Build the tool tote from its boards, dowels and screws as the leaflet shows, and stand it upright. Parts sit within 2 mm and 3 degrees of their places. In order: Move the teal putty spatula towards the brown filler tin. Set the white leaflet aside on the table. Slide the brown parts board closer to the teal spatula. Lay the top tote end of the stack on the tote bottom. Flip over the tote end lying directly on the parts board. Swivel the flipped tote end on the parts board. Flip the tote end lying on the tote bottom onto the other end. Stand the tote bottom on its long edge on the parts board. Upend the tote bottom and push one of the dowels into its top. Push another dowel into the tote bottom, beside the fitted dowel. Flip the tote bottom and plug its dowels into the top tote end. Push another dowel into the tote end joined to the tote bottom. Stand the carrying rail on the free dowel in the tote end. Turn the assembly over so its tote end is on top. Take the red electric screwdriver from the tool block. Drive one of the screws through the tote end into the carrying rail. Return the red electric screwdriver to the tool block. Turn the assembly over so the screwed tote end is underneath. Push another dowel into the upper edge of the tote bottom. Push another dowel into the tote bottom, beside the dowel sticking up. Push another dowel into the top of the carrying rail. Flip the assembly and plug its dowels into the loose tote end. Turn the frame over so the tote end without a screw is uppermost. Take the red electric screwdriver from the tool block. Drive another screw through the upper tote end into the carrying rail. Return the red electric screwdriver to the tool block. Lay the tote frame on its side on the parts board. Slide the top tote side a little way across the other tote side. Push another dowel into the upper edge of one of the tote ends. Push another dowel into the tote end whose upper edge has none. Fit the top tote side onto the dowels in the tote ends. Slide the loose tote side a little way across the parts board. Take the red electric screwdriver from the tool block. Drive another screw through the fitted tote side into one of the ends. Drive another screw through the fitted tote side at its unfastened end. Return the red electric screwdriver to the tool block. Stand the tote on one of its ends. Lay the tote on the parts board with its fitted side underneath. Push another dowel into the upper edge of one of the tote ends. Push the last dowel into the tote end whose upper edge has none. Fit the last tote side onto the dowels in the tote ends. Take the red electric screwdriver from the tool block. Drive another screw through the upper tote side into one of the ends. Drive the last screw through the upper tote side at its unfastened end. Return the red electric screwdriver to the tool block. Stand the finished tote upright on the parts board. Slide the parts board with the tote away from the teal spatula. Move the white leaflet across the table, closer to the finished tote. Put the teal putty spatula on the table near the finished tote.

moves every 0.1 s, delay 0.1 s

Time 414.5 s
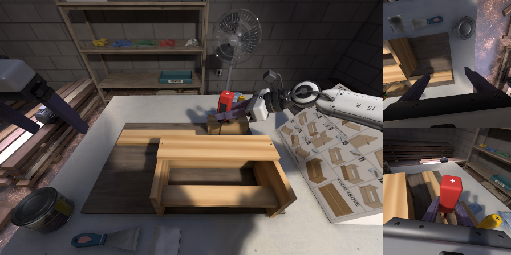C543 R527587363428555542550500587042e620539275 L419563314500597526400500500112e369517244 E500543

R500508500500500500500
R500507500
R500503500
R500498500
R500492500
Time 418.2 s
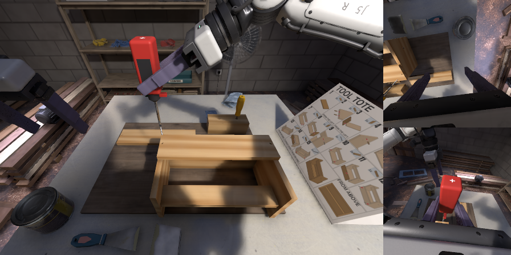C543 R473539326417556501501500600042e594516291 L419563314500597526400500500112e369517244 E500543

R500511499e502502500
R501507500
R501502500
hold
hold
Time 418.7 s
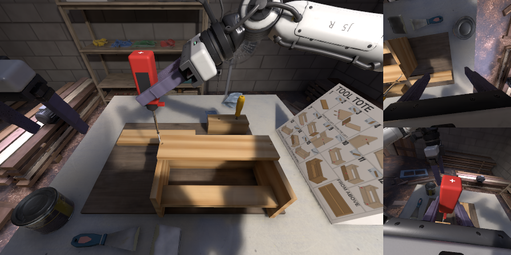C543 R472545325417555500500500600042e594518291 L419563314500597526400500500112e369517244 E500543

hold
R500499500
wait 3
R501500500
R502501500
R504502500501500500500
R503503500
R502505500
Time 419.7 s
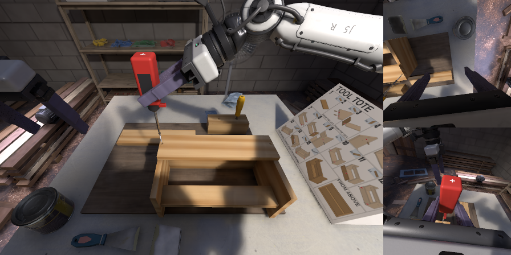C543 R473546325417556501500499600042e595519291 L419563314500597526400500500112e369517244 E500543

R500505500
R500505500
R500505499
R500504500
R500504500
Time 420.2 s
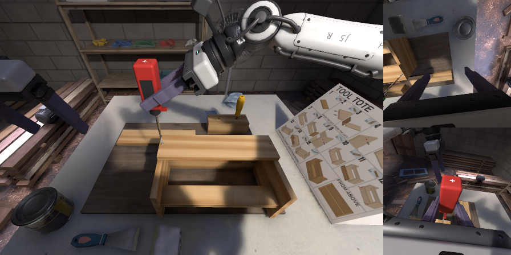C543 R473549325417556501500499600042e596520291 L419563314500597526400500500112e369517244 E500543

R500505500
R501505500
R501504500
R500505500
R500505500
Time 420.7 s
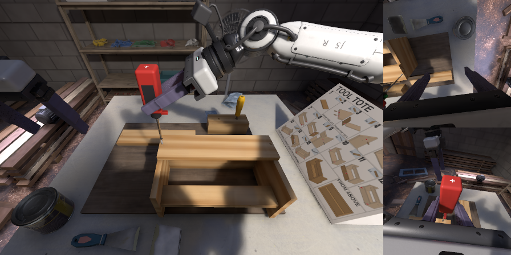C543 R473552325417556501500499600042e596522291 L419563314500597526400500500112e369517244 E500543

R500506499
R500508500
R500500500
hold
R500499501500500500500
